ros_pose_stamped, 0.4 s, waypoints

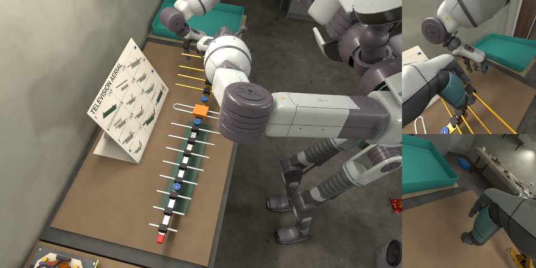R 551 -508 112, 0 1 -100, -99 -16 0, 32, tips 21 22 153, 22 94 155, 9 55 92. L 503 -357 213, -24 -23 -94, -69 72 0, 14, tips 22 -33 153, 23 -80 154, 9 -55 79. Base. Camera 730 688 1119, -11 -59 -80, -99 13 5
right_pose: {position: {x: 0.5507, y: -0.5082, z: 0.1117}, orientation: {x: -0.761, y: 0.649, z: 0.003, w: 0.003}}
right_gripper: {position: 0.0324}
right_thumb: {thumb_x: 0.0209, thumb_y: 0.0217, thumb_z: 0.1533}
right_index: {index_x: 0.0218, index_y: 0.0943, index_z: 0.1546}
right_middle: {middle_x: 0.0090, middle_y: 0.0547, middle_z: 0.0924}
left_pose: {position: {x: 0.5026, y: -0.3571, z: 0.2126}, orientation: {x: 0.366, y: -0.915, z: 0.064, w: 0.160}}
left_gripper: {position: 0.0143}
left_thumb: {thumb_x: 0.0218, thumb_y: -0.0330, thumb_z: 0.1527}
left_index: {index_x: 0.0235, index_y: -0.0802, index_z: 0.1543}
left_middle: {middle_x: 0.0091, middle_y: -0.0553, middle_z: 0.0790}
base: {forward: 0.0000, left: 0.0000, turn_left: 0.000}

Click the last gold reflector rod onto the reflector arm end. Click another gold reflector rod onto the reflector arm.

right_pose: {position: {x: 0.5510, y: -0.5082, z: 0.1118}, orientation: {x: -0.761, y: 0.649, z: 0.003, w: 0.003}}
right_gripper: {position: 0.0328}
right_thumb: {thumb_x: 0.0209, thumb_y: 0.0213, thumb_z: 0.1530}
right_index: {index_x: 0.0221, index_y: 0.0944, index_z: 0.1548}
right_middle: {middle_x: 0.0090, middle_y: 0.0547, middle_z: 0.0925}
left_pose: {position: {x: 0.5039, y: -0.3573, z: 0.2013}, orientation: {x: 0.359, y: -0.917, z: 0.063, w: 0.161}}
left_gripper: {position: 0.0000}
left_thumb: {thumb_x: 0.0277, thumb_y: -0.0740, thumb_z: 0.1366}
left_index: {index_x: 0.0305, index_y: -0.0413, index_z: 0.1372}
left_middle: {middle_x: 0.0091, middle_y: -0.0553, middle_z: 0.0789}
